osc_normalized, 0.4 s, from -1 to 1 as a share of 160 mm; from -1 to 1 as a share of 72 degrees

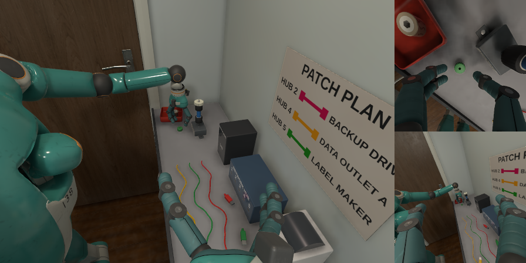R 404 -259 1166, 32 94 -7, 91 -33 -25, 126, tips 0 -75 146, 12 74 147, -12 74 147. L 539 393 811, 1 1 -100, 60 -80 0, 47, tips 0 33 146, 12 -32 147, -12 -31 147. Base. Camera 309 -419 1411, 29 73 -62, 93 -36 0

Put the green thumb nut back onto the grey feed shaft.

[0.000, 0.000, 0.000, 0.000, 0.000, 0.000, -1.00, 0.000, 0.000, 0.000, 0.000, 0.000, 0.000, 0.000, 0.000, 0.000, -0.007, 0.002, -0.038, -0.001, -0.001, 0.012, 0.24, 0.000, 0.000, 0.000, 0.000, 0.000, 0.000, 0.000, 0.000, 0.000, 0.000, 0.000, 0.000]
